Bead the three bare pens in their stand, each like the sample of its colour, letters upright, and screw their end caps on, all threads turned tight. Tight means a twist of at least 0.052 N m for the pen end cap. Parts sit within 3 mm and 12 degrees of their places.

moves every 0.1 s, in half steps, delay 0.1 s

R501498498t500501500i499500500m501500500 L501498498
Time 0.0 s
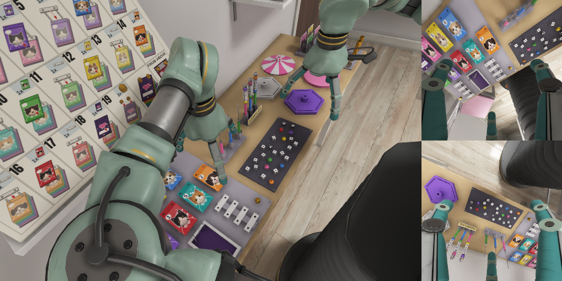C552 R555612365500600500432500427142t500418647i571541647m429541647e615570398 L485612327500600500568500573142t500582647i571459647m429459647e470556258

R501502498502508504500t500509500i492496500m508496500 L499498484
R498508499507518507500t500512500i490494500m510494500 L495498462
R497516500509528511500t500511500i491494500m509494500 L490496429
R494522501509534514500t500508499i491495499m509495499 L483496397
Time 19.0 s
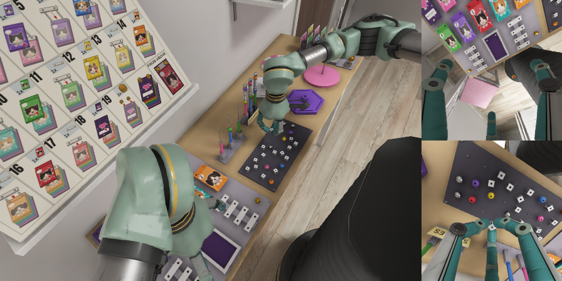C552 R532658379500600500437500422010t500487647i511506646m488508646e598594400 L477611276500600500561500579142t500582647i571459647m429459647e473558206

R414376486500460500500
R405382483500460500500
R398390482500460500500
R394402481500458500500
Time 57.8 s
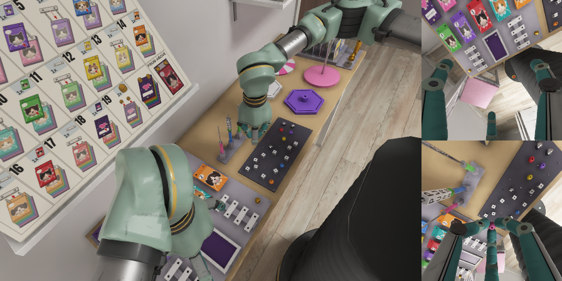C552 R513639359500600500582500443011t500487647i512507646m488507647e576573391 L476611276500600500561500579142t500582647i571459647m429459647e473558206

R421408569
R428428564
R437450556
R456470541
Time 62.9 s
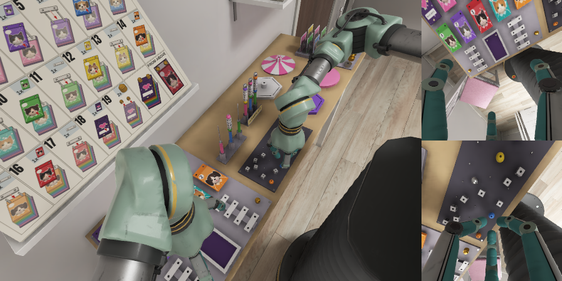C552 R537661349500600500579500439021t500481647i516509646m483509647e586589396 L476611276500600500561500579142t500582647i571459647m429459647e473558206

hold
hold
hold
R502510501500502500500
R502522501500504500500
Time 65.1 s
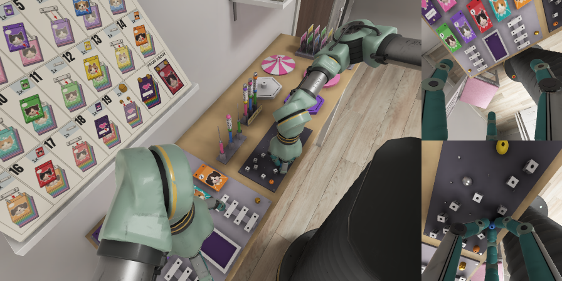C552 R537672349500600500578500437011t500487647i512507646m489507647e587596395 L476612276500600500561500579142t500582647i571459647m429459647e473558206

R487414515t500503498i497498499m503497498
R476392527
R464384541
R454382553
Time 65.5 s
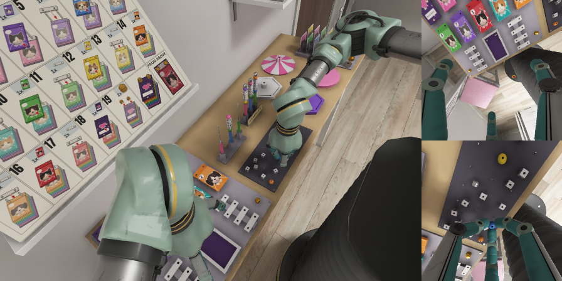C552 R535664350500600500578500437011t500486647i512507646m489507646e586588396 L476611276500600500561500579142t500582647i571459647m429459647e473558206

R446386562500498500500
R439390569
R434396572
R430402577
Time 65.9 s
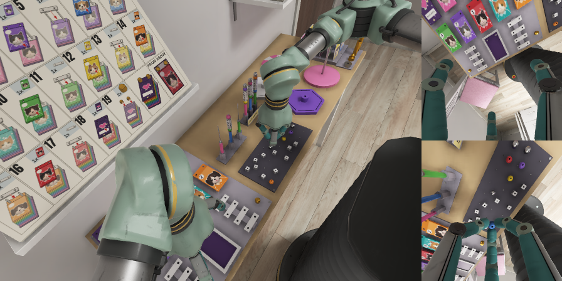C552 R527644360500600500578500438011t500486646i512507646m489507646e586576397 L476611276500600500561500579142t500582647i571459647m429459647e473558206

R427408580
R425420583
R425432583
R431448575
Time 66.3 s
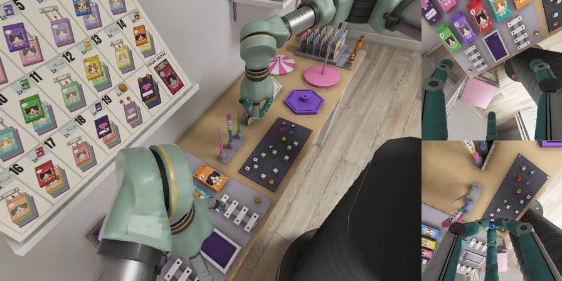C552 R516630372500600500579500438011t500486646i512507646m489507646e582566395 L476611276500600500561500579142t500582647i571459647m429459647e473558206

R443466565502498501500
R462480546
R479490527
hold
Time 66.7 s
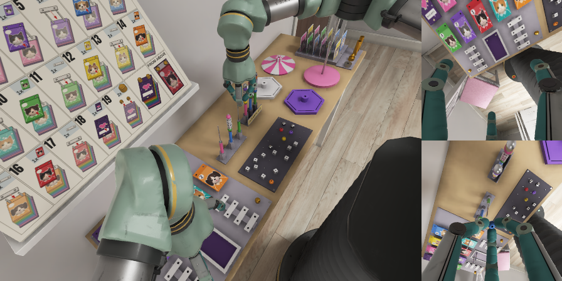C552 R506624383500600500579500439011t500486646i512507646m489507646e576562390 L476612276500600500561500579142t500582647i571459647m429459647e473558206

hold
hold
hold
R501510498
R503520497
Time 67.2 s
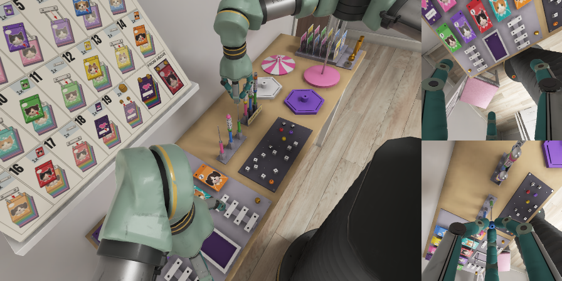C552 R504623385500600500579500439011t500486646i512507646m489507646e575562390 L476611276500600500561500579142t500582647i571459647m429459647e473558206

R503528497
R503530497
R503540500
R501552498
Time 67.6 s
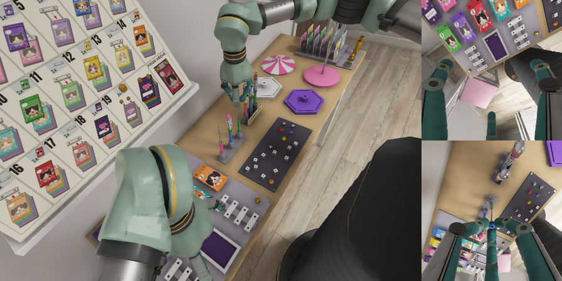C552 R504627384500600500579500439011t500486646i512507646m489507646e575564390 L476611276500600500561500579142t500582647i571459647m429459647e473558206

R503564500
R503570500
R503572500
R503570500i497498498m502496498
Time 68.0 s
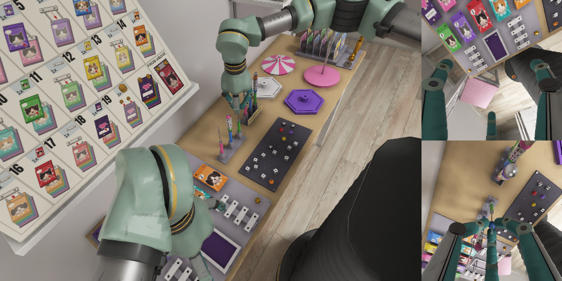C552 R504636384500600500579500439011t500486646i512507646m489507646e574569390 L476611276500600500561500579142t500582647i571459647m429459647e473558206

R503556500
R503538500
hold
hold
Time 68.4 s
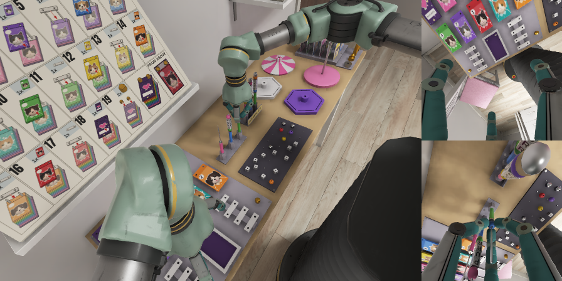C552 R504646384500600500579500439011t500486646i512507646m488506646e574576390 L476612276500600500561500579142t500582647i571459647m429459647e473558206

hold
Rm504498499
hold
hold
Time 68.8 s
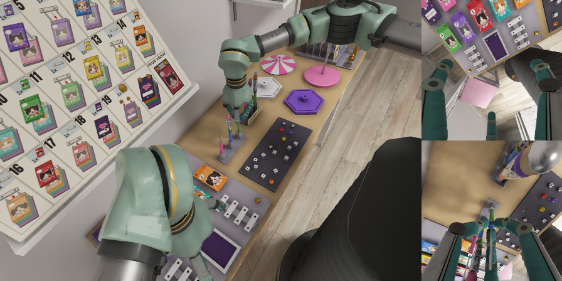C552 R504647384500600501579500439011t500486646i512507646m488506646e574576390 L476611276500600500561500579142t500582647i571459647m429459647e473558206

R503498500
Rt500502500i499499500m502499499
Rt500499500i499500500m499500500
Rt500498500i501501500m498501500
